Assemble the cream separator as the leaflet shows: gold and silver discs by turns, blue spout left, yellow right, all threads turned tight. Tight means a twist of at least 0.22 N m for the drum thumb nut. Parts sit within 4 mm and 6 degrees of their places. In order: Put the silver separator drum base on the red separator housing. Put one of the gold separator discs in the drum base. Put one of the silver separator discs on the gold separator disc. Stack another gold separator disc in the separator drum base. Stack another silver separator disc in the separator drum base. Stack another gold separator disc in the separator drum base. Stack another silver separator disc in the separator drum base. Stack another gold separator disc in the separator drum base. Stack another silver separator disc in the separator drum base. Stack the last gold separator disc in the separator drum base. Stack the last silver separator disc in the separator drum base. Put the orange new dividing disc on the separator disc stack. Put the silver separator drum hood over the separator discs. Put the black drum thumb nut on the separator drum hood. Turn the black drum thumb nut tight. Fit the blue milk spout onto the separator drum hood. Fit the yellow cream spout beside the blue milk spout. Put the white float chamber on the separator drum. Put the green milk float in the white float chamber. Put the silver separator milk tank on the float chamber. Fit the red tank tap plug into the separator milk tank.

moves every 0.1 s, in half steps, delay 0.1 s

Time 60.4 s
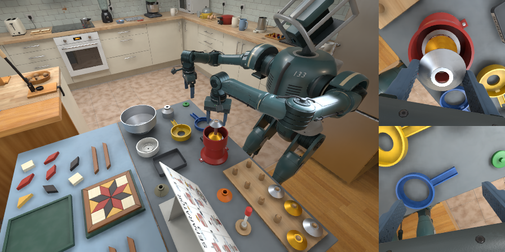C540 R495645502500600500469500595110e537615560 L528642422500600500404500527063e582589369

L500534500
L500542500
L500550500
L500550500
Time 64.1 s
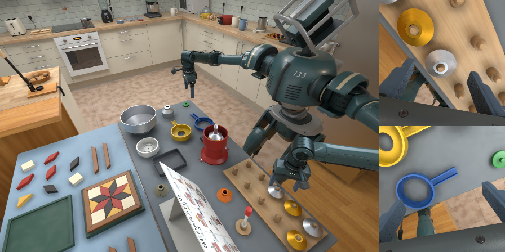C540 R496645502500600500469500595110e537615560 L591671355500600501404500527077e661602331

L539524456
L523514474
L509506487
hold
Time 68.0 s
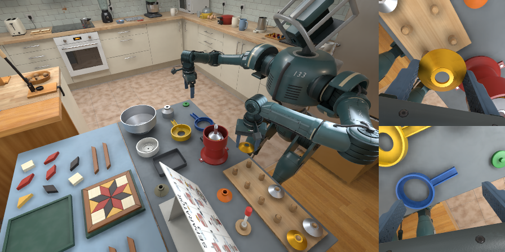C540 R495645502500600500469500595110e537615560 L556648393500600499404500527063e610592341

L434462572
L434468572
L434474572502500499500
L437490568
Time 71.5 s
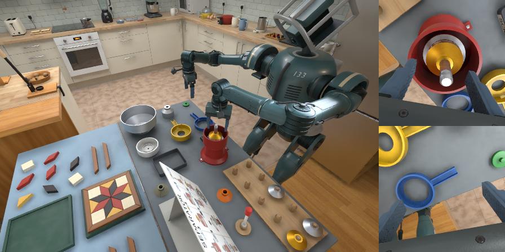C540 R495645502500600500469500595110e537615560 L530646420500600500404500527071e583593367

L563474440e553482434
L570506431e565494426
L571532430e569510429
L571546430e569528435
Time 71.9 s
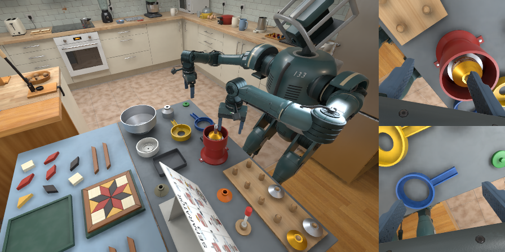C540 R496645502500600500469500595110e537615560 L544643407499600500404499527077e594588354

L570552433e574532440
L569554434e577528447
L569554434e585526450
L569552434e587526458
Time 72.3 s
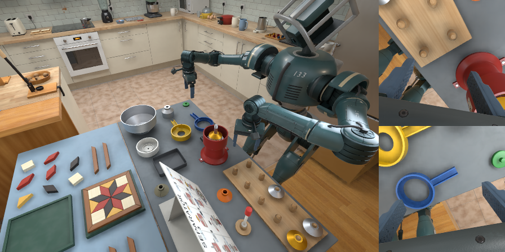C540 R495645502500600500469500595110e537615560 L559654393499600500404499527077e610594341

L570552433e590522466
L568550432
L568550432
L569550434
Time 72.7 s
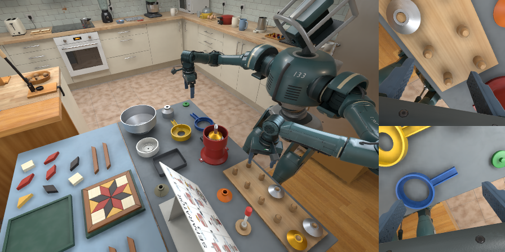C540 R495645502500600500469500595110e537616560 L574665378500600501404500527077e631599332

L564550438
L558544443
L543532459
L526518475
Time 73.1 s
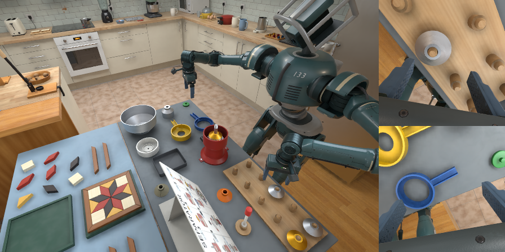C540 R495645502500600500469500595110e537615560 L588675365500600501404500527077e651603330

L510508489
L503502497
hold
hold
L500508500
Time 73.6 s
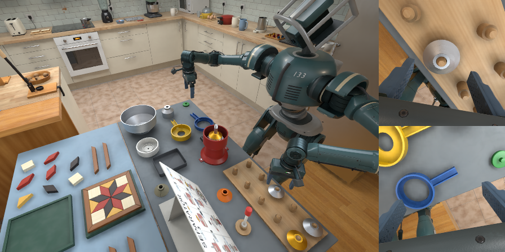C540 R495645502500600500469500595110e537615560 L590677363500600501404500527077e656604331

L500518500
L500532500
L500540500
L500540500498500501500e487504500
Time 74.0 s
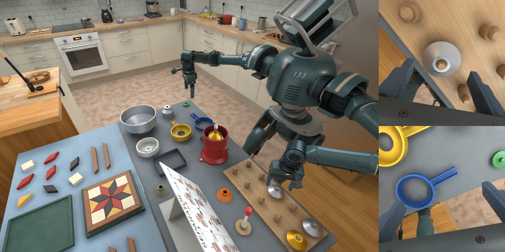C540 R495645502500600500469500595110e537615560 L590680363500600501404500527077e655605331

L500534500e489506501
L500522500e494506501
L500514500500500500480
L498508501
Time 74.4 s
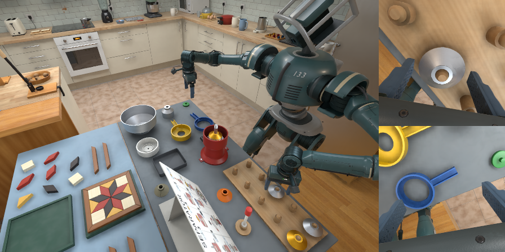C540 R495645502500600500469500595110e537615560 L590688363500600500404500527077e653607331

L500504500
hold
hold
L500488500
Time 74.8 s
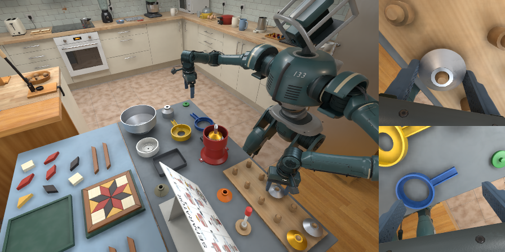C540 R495645502500600500469500595110e537615560 L590689363500600500404500527063e653607331

L500472500500500500490
L495446504
L488426512
L471424529
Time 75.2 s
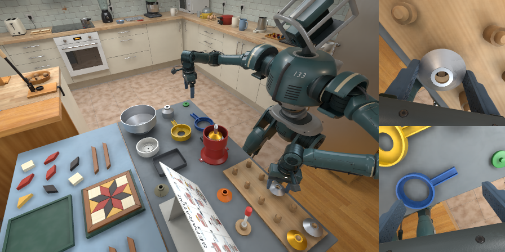C540 R495645502500600500469500595110e537615560 L590683363500600500404500527063e654605331

L454432548
L439442559
L432450564e400480508
L431452566e398478518
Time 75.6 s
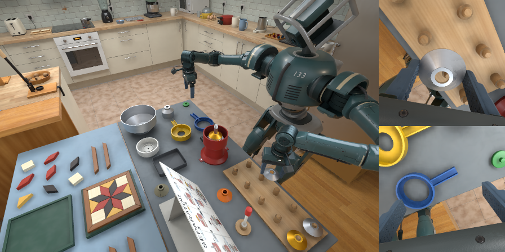C540 R495645502500600500469500595110e537615560 L580667372500600499404500527063e642601330

L430452567e403476522
Re500500500 L432452568e407476532
L431452566
L431452566502500499500
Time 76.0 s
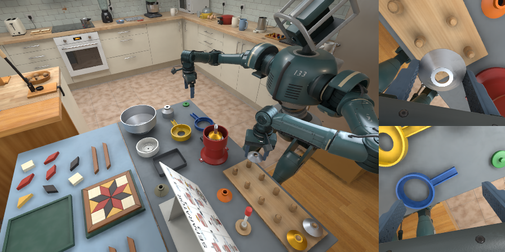C540 R495645502500600500469500595110e537614560 L565657387500600499404500527063e620596336

L431450566
L431452566
L430452567
L430456567
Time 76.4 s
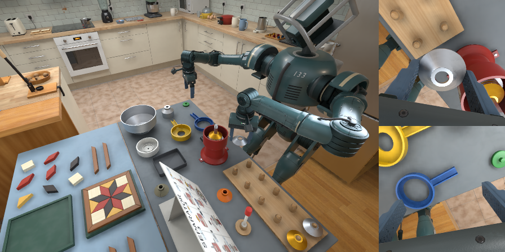C540 R496645502500600500469500595110e537615560 L550646401501600500404501527063e602591347

L430464567
L431484565
L437502560
L456512544
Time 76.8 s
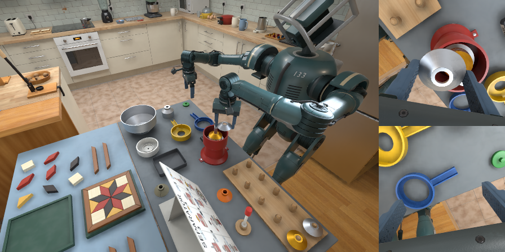C540 R496645502500600500469500595110e537615560 L535639416501600500404501527063e587588362

L474514525
L487508510
hold
hold
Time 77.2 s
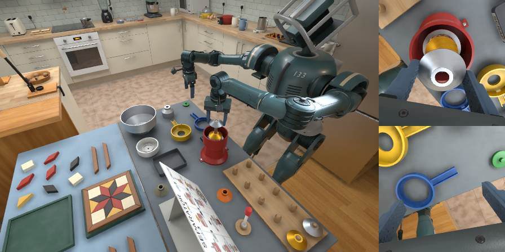C540 R495645502500600500469500595110e537615560 L528641422500600500404500527063e582589370

hold
hold
hold
L502502499
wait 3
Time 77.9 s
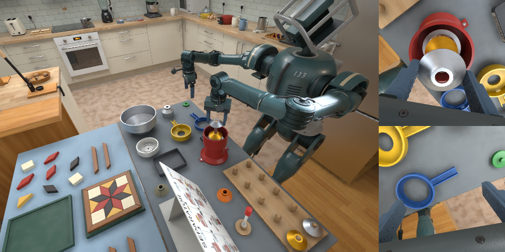C540 R495645502500600500469500595110e537615560 L528641422500600500404500527063e582589370

L500510500
L502520499
L502528499
L500532500
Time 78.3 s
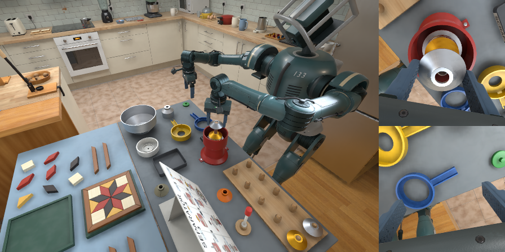C540 R495645502500600500469500595110e537615560 L529644422500600500404500527063e582590369

L498540501
L498544501
L500544500
L500540500
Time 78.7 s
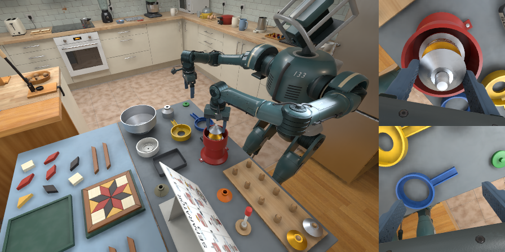C540 R495645502500600500469500595110e537615560 L528653422500600500404500527063e581594369

L500528500
L499518498500500500510
L500508500500500500508
L500502500
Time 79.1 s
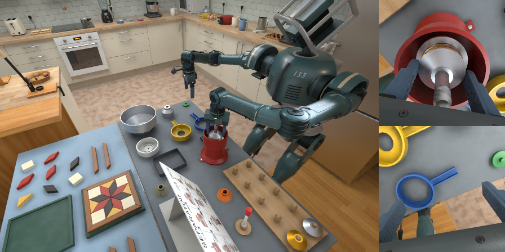C540 R495645502500600500469500595110e537615560 L529659422500600500404500527069e581598369

hold
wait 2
L500486500
L501470497e505474496
L507444490e508466490
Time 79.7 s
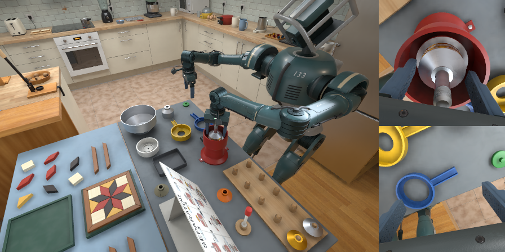C540 R495645502500600500469500595110e537615560 L528658422500600500404500527071e581597369

L513426481e514462483
L524430461e526464466
L535450442
L545482425
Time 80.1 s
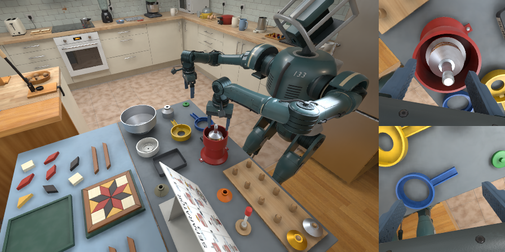C540 R495645502500600500469500595110e537615560 L531644418500600500404500527071e585590365

L551510413500500500506
L552528411
L552532412
L552534412
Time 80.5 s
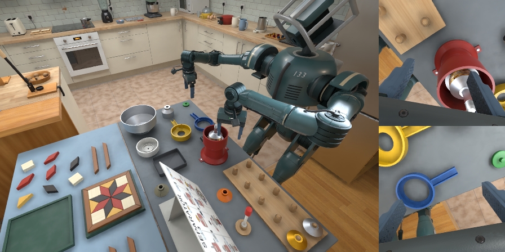C540 R495645502500600500469500595110e537615560 L542644400500600500404499527077e598590350

L552534412
L552536412
L552534411e585514459
L552534411e585512465
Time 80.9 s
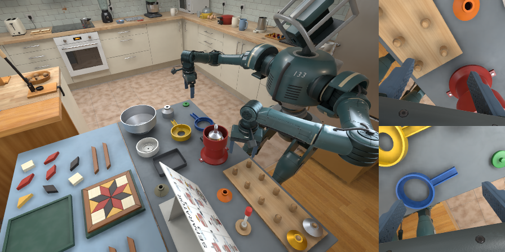C540 R495645502500600500469500595110e537615560 L553652381500600500404500527077e615595338

L552534412e582514473
L552534412e582516478
L552532411e582514487
L552534411498500501500e576508489
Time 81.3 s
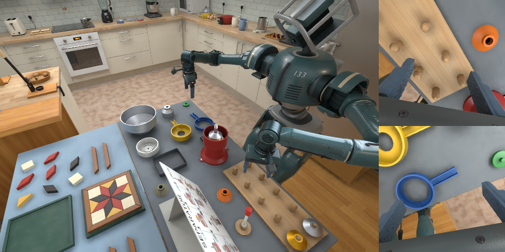C540 R496645502500600500469500595110e537615560 L565659362500600501404500527077e634598332

L552534412
L552532412
L554534412
L552534411
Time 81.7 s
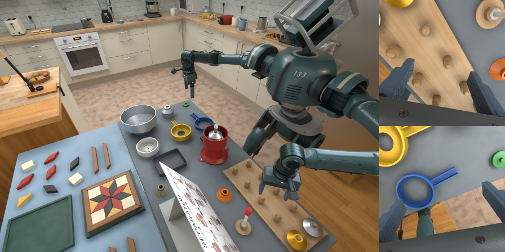C540 R495645502500600500469500595110e537615560 L576666342500600500404500527077e650600330

L551534413
L549532418
L544528427
L531520446
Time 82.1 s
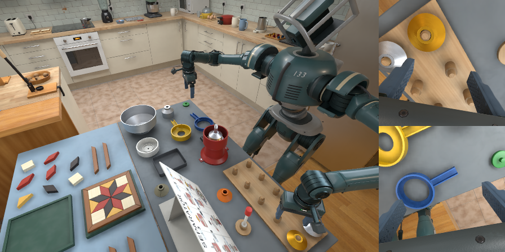C540 R495645502500600500469500595110e537615560 L587674324500600500404500527077e661602331

L520512467
L508504483
L502500495
hold
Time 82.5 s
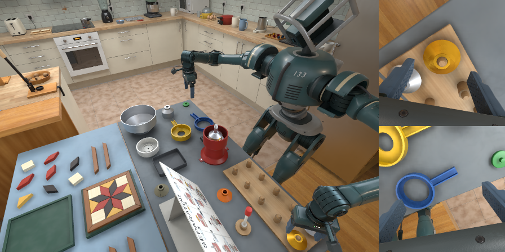C540 R496645502500600500469500595110e537615560 L592677315500600500404500527077e663603332

hold
hold
L500508500
L500518500
L500532500
